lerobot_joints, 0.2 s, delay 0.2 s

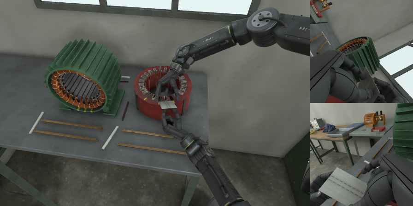R joints 81 23 -127 52 7 56 129, 553 -63 160, -56 56 -61, 70 71 0, 48, tips 13 -2 105, 13 80 106, 6 37 62, -8 34 56, -18 33 50. L joints 1 -3 -34 74 42 42 58, 510 -24 157, 67 -65 36, -70 -71 0, 11, tips 12 -24 105, 12 -57 106, 5 -36 62, -8 -33 56, -18 -33 50. Torso joints 845. Base. Camera 248 386 742, 42 -52 -75, -78 -63 0
{"right_j1.pos": 81.2, "right_j2.pos": 23.4, "right_j3.pos": -126.6, "right_j4.pos": 52.0, "right_j5.pos": 6.7, "right_j6.pos": 55.7, "right_j7.pos": 129.2, "right_grip.pos": 60, "right_thumb_x.pos": 12.8, "right_thumb_y.pos": -2.4, "right_thumb_z.pos": 104.6, "right_index_x.pos": 12.9, "right_index_y.pos": 80.0, "right_index_z.pos": 105.6, "right_middle_x.pos": 5.5, "right_middle_y.pos": 36.6, "right_middle_z.pos": 62.4, "right_ring_x.pos": -8.1, "right_ring_y.pos": 34.0, "right_ring_z.pos": 55.6, "right_little_x.pos": -18.2, "right_little_y.pos": 32.7, "right_little_z.pos": 49.9, "left_j1.pos": 1.0, "left_j2.pos": -3.1, "left_j3.pos": -34.2, "left_j4.pos": 73.8, "left_j5.pos": 42.3, "left_j6.pos": 42.0, "left_j7.pos": 57.7, "left_grip.pos": 13, "left_thumb_x.pos": 12.3, "left_thumb_y.pos": -23.6, "left_thumb_z.pos": 104.9, "left_index_x.pos": 12.4, "left_index_y.pos": -57.0, "left_index_z.pos": 106.0, "left_middle_x.pos": 5.1, "left_middle_y.pos": -36.4, "left_middle_z.pos": 62.4, "left_ring_x.pos": -8.4, "left_ring_y.pos": -33.4, "left_ring_z.pos": 56.0, "left_little_x.pos": -18.2, "left_little_y.pos": -33.0, "left_little_z.pos": 50.4, "t1.pos": 845.3, "forward.pos": 0.0, "left.pos": 0.0, "turn_left.pos": 0.0}

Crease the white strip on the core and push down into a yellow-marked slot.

{"right_j1.pos": 88.6, "right_j2.pos": 31.0, "right_j3.pos": -128.7, "right_j4.pos": 69.7, "right_j5.pos": -3.8, "right_j6.pos": 46.8, "right_j7.pos": 132.4, "right_grip.pos": 59, "right_thumb_x.pos": 13.0, "right_thumb_y.pos": -1.6, "right_thumb_z.pos": 104.6, "right_index_x.pos": 12.9, "right_index_y.pos": 80.2, "right_index_z.pos": 105.6, "right_middle_x.pos": 5.5, "right_middle_y.pos": 36.6, "right_middle_z.pos": 62.5, "right_ring_x.pos": -8.1, "right_ring_y.pos": 34.0, "right_ring_z.pos": 55.1, "right_little_x.pos": -18.1, "right_little_y.pos": 32.8, "right_little_z.pos": 50.5, "left_j1.pos": 1.2, "left_j2.pos": -3.1, "left_j3.pos": -34.2, "left_j4.pos": 73.3, "left_j5.pos": 42.2, "left_j6.pos": 42.2, "left_j7.pos": 58.0, "left_grip.pos": 13, "left_thumb_x.pos": 12.2, "left_thumb_y.pos": -23.6, "left_thumb_z.pos": 104.9, "left_index_x.pos": 13.1, "left_index_y.pos": -56.6, "left_index_z.pos": 105.9, "left_middle_x.pos": 5.0, "left_middle_y.pos": -36.5, "left_middle_z.pos": 62.7, "left_ring_x.pos": -8.4, "left_ring_y.pos": -33.3, "left_ring_z.pos": 56.0, "left_little_x.pos": -18.0, "left_little_y.pos": -33.0, "left_little_z.pos": 50.4, "t1.pos": 846.8, "forward.pos": -0.2, "left.pos": 0.0, "turn_left.pos": 0.0}
